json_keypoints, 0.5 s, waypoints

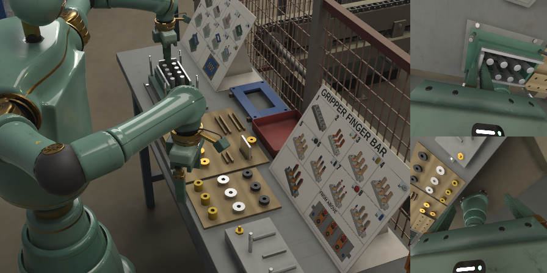R 471 -245 220, 0 -1 -100, -17 -98 1, 110. L 305 504 109, -1 -1 -100, 41 -91 1, 7. Base. Camera 607 -1144 1041, -8 79 -61, 100 9 -2
{"right": {"points": [472.1, -244.8, 339.6, 482.7, -181.4, 219.2, 460.3, -309.4, 220.0]}, "left": {"points": [306.8, 505.5, 229.3, 310.8, 491.3, 109.4, 299.4, 516.3, 109.2]}, "base": [0.0, 0.0, 0.000]}

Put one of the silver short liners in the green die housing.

{"right": {"points": [472.3, -245.2, 339.7, 482.9, -181.8, 219.4, 460.5, -309.8, 220.1]}, "left": {"points": [306.7, 506.0, 216.5, 309.0, 495.2, 96.5, 300.8, 513.4, 96.4]}, "base": [0.2, -0.2, 0.000]}
